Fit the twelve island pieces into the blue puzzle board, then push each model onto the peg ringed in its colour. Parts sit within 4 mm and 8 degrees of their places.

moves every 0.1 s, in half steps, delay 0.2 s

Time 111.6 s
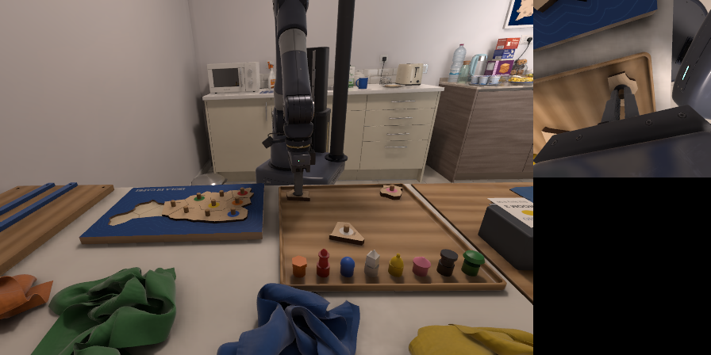C524 R521588419500600500496500600010e519461469

R447442494500488500500
R421450493500480500500
R405468491500472500500
R398482488502470501500
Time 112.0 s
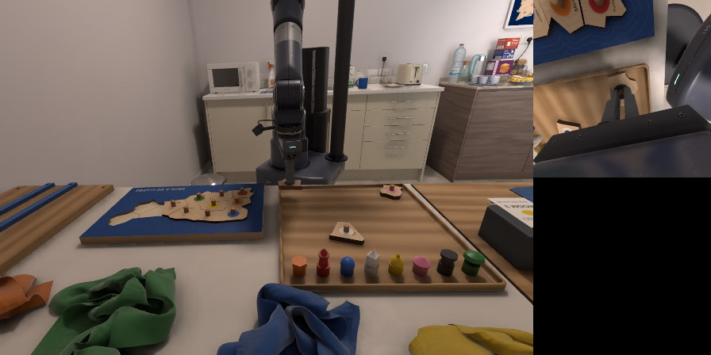C524 R513578418501600500490501600010e518459477

R395492489500470503500
R395498489499468502500
R395500489499468502500
R394502490500468503500
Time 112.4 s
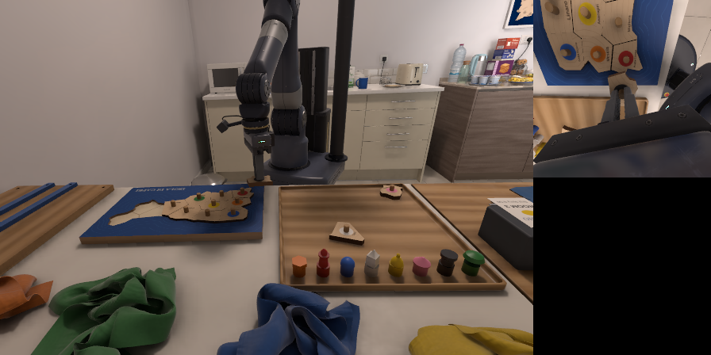C524 R491574415501600500468500595010e514460476

R394502490502468501500
R393500487500468500500
R393500487499468502500
R397502490499468502500
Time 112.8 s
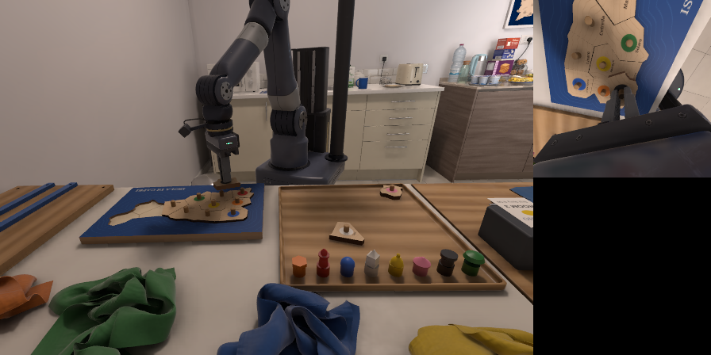C524 R468574412501600500446500584010e505462469

R395502489499468502500
R395500489500470500500
R397502490500470503500
R397506490500470503500
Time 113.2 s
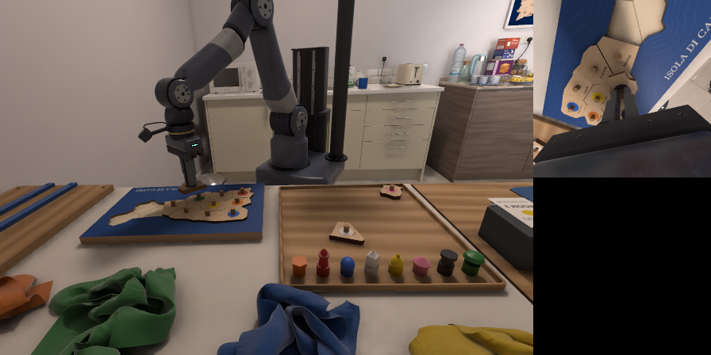C524 R445574409501600500428501569010e493467462

R402510489499472502500
R415516491500480500500
R433522494500488500500
R459522495
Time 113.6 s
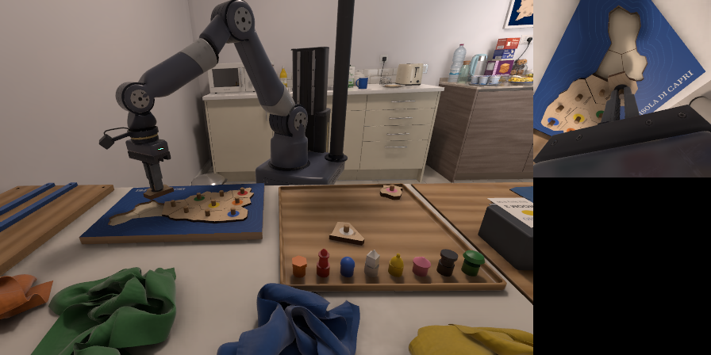C524 R423576407500600500415500552010e480475456

R481518499
R496510499
R502504501499500502500
hold
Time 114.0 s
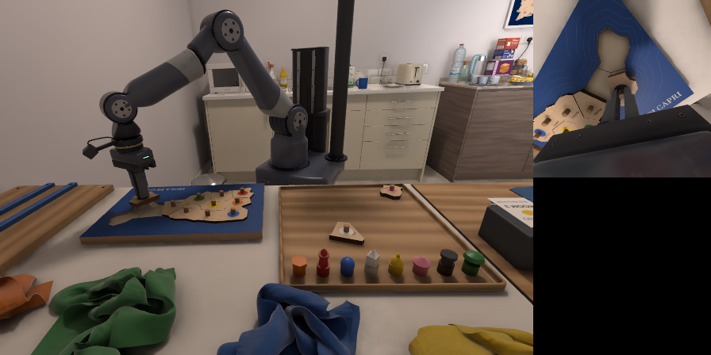C524 R415581406500600500413500549010e472481453

hold
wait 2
R502496501
hold
R502498501
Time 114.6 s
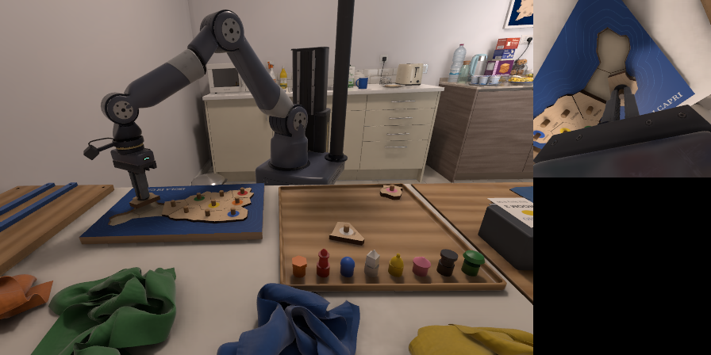C524 R415581406500600500413500549010e472481453

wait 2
R502502501
R500506503
R500508503
R500510503500498500500
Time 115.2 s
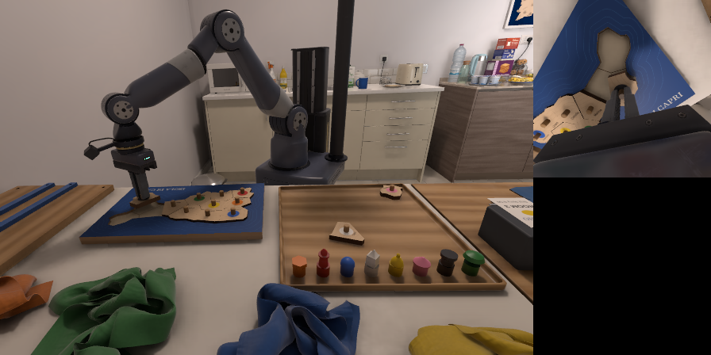C524 R415581406500600500413500549010e472481453

R502510501
R502510501500500500500
R502508501
R500506503
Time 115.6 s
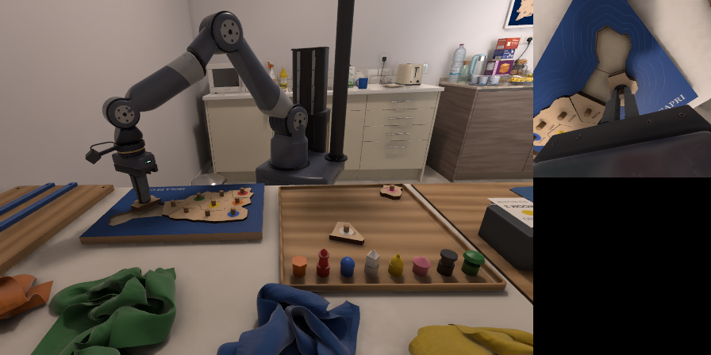C524 R415584406500600500412500548010e471482452

R499506504
hold
hold
R500500500500500500511
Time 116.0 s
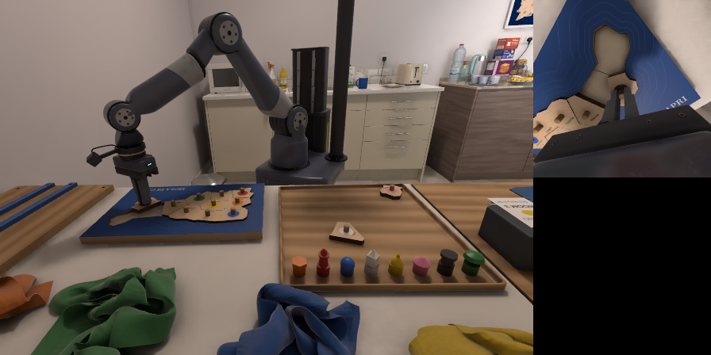C524 R415585406500600500412500548010e471483452

hold
hold
hold
hold
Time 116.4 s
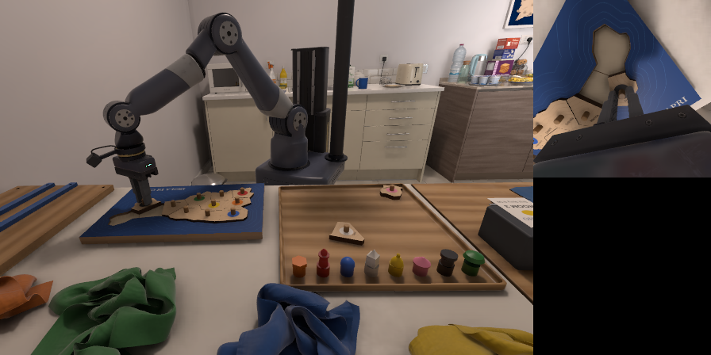C524 R415586406500600500412500548021e470483452

hold
R502484501500500500509
R504470501
R522466496
R543470489500502500500
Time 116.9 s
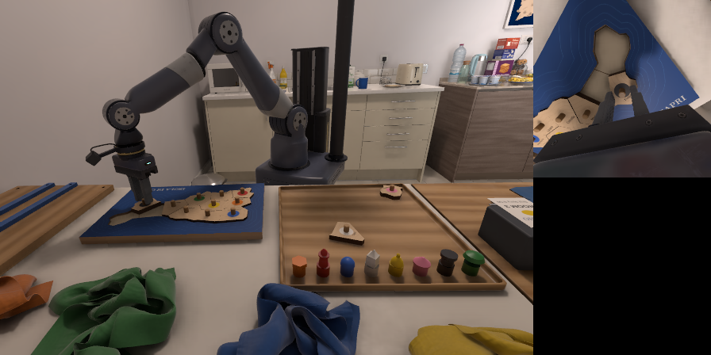C524 R415583406500600500412500548030e471482452

R570478481500508500500
R592484475500514500500
R603490473500518500500
R603494473500522500500
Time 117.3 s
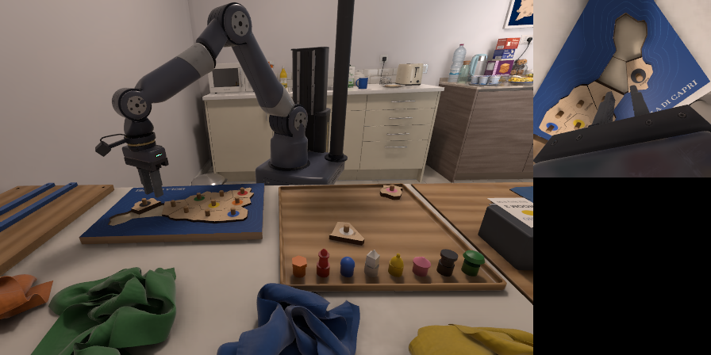C524 R427578403500600500415500552030e478477453

R603496473500522500500
R601496472500522500500
R604496471498522499500
R603498473498522499500
